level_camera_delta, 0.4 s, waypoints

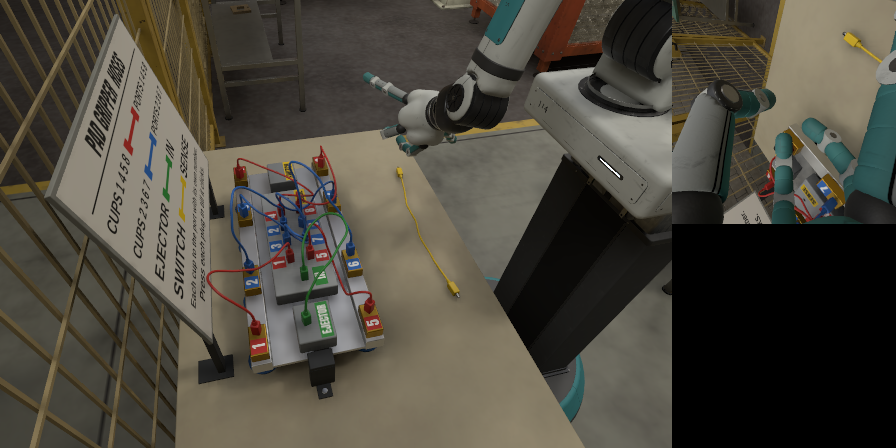R 138 466 722, -29 63 72, -47 56 -68, 36, tips 0 -26 147, 113 -36 130, 16 21 147, -15 21 146, -112 -37 130. Base. Camera 668, 1 73 69, 100 -1 0

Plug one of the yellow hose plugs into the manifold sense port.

R520572556509479455501t500500500i500500500m500500500r500500500l499500499 B500500500
